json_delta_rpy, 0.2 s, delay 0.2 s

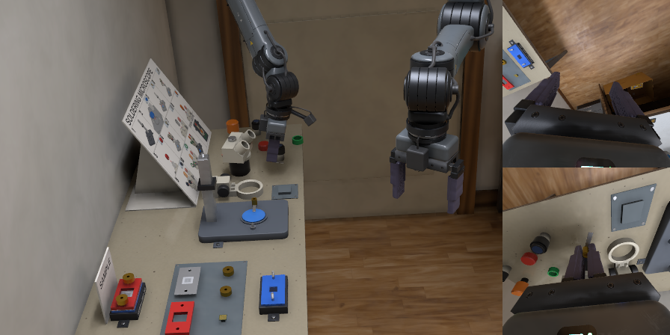R 126 -255 63, 11 -18 -98, 84 54 0, 12. L 479 359 313, 0 0 -100, 0 100 0, 94. Base. Camera 1498 827 1027, -66 -56 -49, -60 79 -10

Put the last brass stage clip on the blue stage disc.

{"right": {"position": {"x": 34.4, "y": 15.6, "z": 10.2}, "rotation": {"roll": -0.1, "pitch": -0.1, "yaw": 14.9}, "grip": 0.00}}
